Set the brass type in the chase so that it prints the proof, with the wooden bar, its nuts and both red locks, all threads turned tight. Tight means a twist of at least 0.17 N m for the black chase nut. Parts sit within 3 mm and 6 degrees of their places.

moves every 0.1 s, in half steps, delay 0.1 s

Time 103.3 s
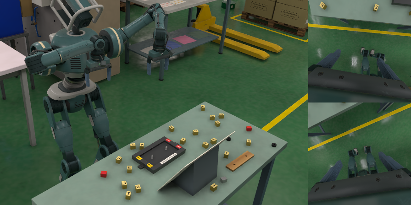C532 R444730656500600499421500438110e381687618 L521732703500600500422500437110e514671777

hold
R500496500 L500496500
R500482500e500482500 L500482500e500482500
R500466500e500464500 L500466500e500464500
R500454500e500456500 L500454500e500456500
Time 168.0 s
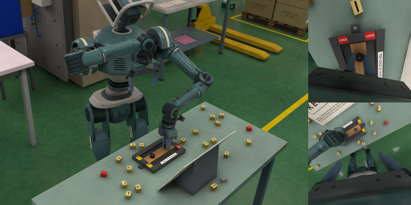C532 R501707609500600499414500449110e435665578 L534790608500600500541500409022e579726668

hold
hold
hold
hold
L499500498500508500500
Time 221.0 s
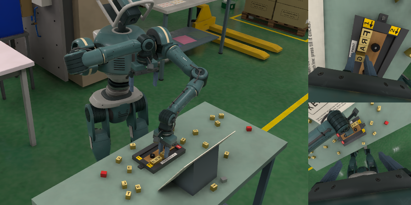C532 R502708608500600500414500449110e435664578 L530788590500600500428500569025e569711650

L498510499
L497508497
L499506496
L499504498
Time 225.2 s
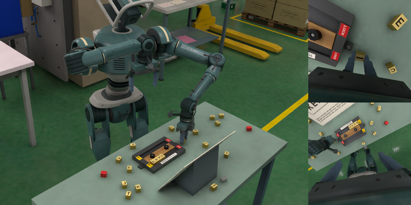C532 R502708608500600500414500449110e435664578 L557793627500600500552500585025e595705683

L496450493500492500500
L489442484500482500500
L478458467500462500500e491484469
L464480450502442499500e480496448
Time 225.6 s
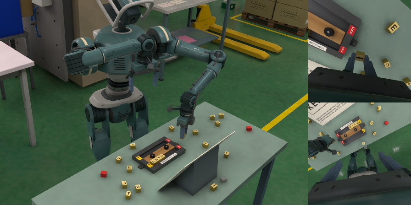C532 R502708608500600499414499449110e435664578 L555783625500600499542501591025e595701684

L456494438502428499500e467512433
L450498430500418500500e460518430
L447500428500414500500e456516432
L449500428500416500500e454514437
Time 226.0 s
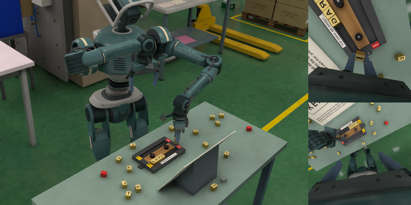C532 R502708608500600499414499449110e435664578 L545781610500600500487500599025e589702670

L453500435500422500500e454514445
L457500442500430500500e457512454
L470506457500448500500e464512465
L481512470498464501500
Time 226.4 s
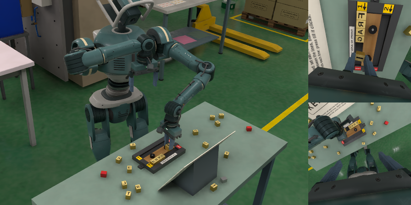C532 R501708608500600499414499449110e435664578 L535781597500600500436500577025e578706657

L489520484498482501500
L496522495
L500516500500500500500
L500508500
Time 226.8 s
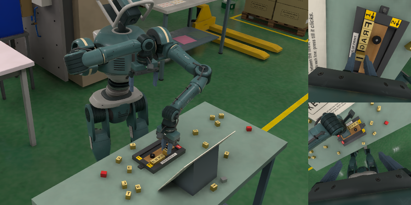C532 R502708608500600500414500449110e435665578 L534786594500600500427500569025e574709654

hold
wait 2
L500502500
L500504500
L500508500
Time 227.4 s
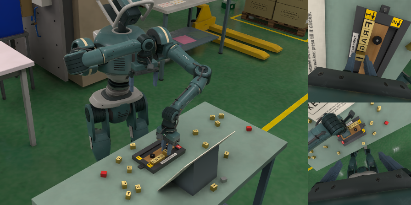C532 R502708608500600500414500449110e435665578 L534787594500600500428500569025e574709654

L499510498
L498508499
L498508499
L497508497
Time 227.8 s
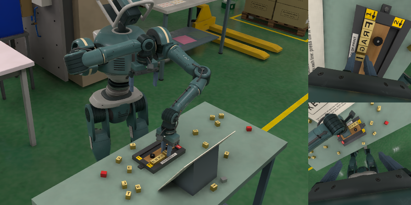C532 R502708608500600500414500449110e435665578 L533789594500600500428500569025e573711653

L497508497
L497508497
L499508498
hold
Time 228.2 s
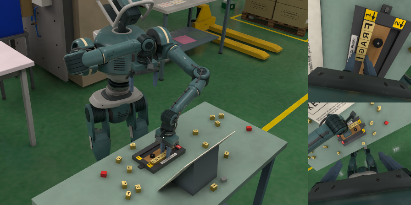C532 R501708608500600500414500449110e435665578 L532790593500600500428500569025e572712653

hold
hold
L500504500500500500510
L500504500499500498503
R497508497500498500460 L500494500
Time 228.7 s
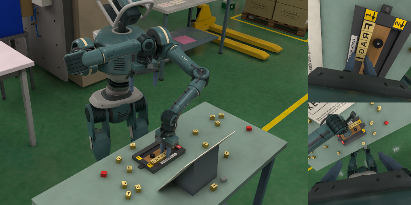C532 R501708608500600499414500449110e435665578 L532791593500600500428500569027e572712653

R493524492500494500460 L500474500
R485548486500490500460 L507460510
R477574478500484500460 L514456527501498502500
R470596469500480500460 L529462554501492502500e548472540
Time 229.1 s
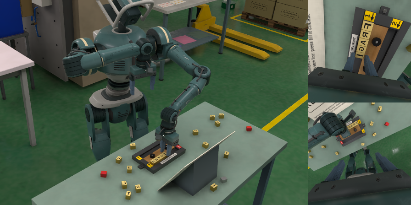C532 R500713607500600499417499445088e432668576 L533786594501600499428501569028e574709654

R465608467500476500460 L546476582502488499500e563472565
R462614465500476500500 L558486602502488499500e570478586
R464614465500476500500 L563488611500488500500
R464612465500476500500e456552499 L561486613500486500500
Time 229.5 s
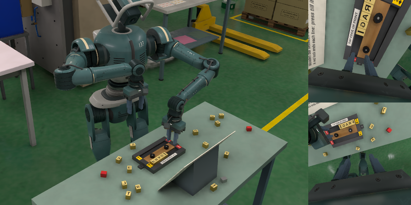C532 R492737600500600500427500431052e423682573 L542780610500600500423501563028e587704667

R464614465500474500500 L561486613502486499500
R464612465499474498500 L561488613502486499500
R465612467499476498500 L561488613502486501500
R467606468500478500500 L561488613501486502500
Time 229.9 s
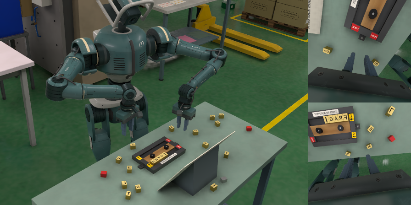C532 R484762592500600500442500418039e413694573 L556777635501600499416501555028e598700694

R470592471500480500500 L563488613500486500500
R477568478499486498500 L559488606502488499500
R485544486498492499500 L550488591502490499500
R493524492498494501500 L538492570502492499500
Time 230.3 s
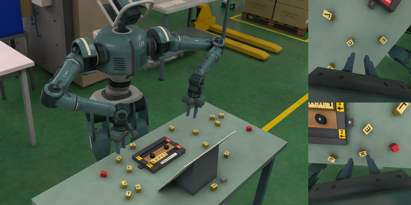C532 R477782586500600501455501411039e407703575 L569774660500600499411500546028e599697726

R497510497 L524496545502494499500
R499504498 L515498523
L507498510500498500500
L504500505
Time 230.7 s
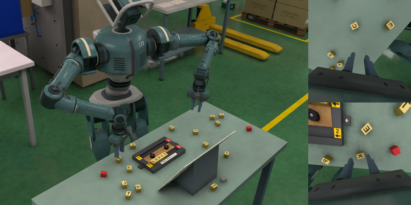C532 R476786585500600500458500409039e407704575 L575773671500600500409500542028e594695740

hold
hold
hold
R498518499500498500500
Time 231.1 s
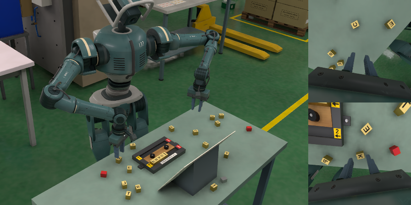C532 R476786585500600500457500409039e407704575 L576773671500600500409500541028e594695741

R495534497500496500500
R496538499e506510500
R498534499500498500478
R500520500
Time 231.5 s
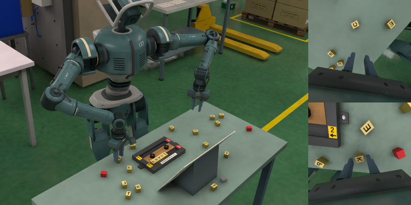C532 R476793584500600500459500409039e408706575 L576773671500600500409500541028e594695741

R500506500
hold
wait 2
R500496500
R500480500
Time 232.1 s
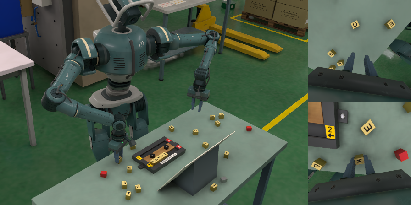C532 R476794584500600500460500408025e409707575 L576773671500600500409500541028e594695741

R502460499500502500500
R509448502500516500500
R518446505500532500500
R531462507502556499500
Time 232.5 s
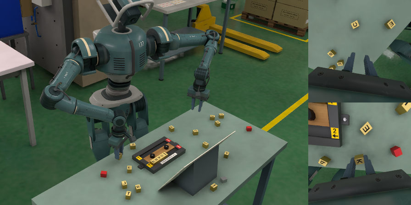C532 R476787585500600500455500411025e408704575 L575773671500600500409500541028e594695741

R543482512502578499500
R550494514501590502500
R554498513500594500500
R554500513500596500500e549514498
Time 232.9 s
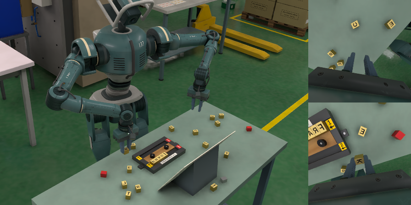C532 R485781587499600500415500447025e415705574 L576773671500600500409500541028e594695741

R552500514502596499500
R552500514502596499500
R552500512500594500500
R547500511500584500500
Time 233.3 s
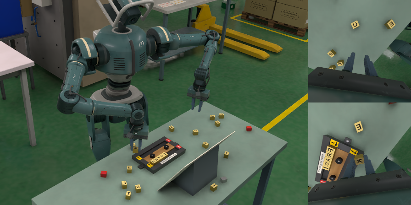C532 R497782590500600501401500517025e426709574 L576773671500600500409500541028e594695741

R539500511500570500500
R525504507500548500500
R514510504500528500500
R506510500500514500500
